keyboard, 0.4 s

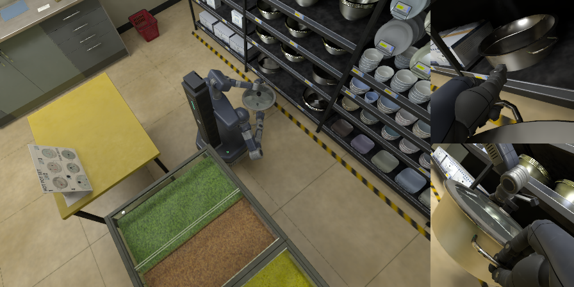R 167 1882 1281, 11 82 57, 6 -57 82, 0, tips 15 45 123, 24 49 125, 5 43 121, -10 43 56, -22 42 51. L 232 1916 1683, 27 94 20, -5 22 -97, 0, tips 58 -99 78, 23 -55 89, 5 -55 84, -12 -51 83, -29 -52 77. Base. Camera 2163, -12 88 47, 99 13 0

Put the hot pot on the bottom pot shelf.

R> f18 L> f18
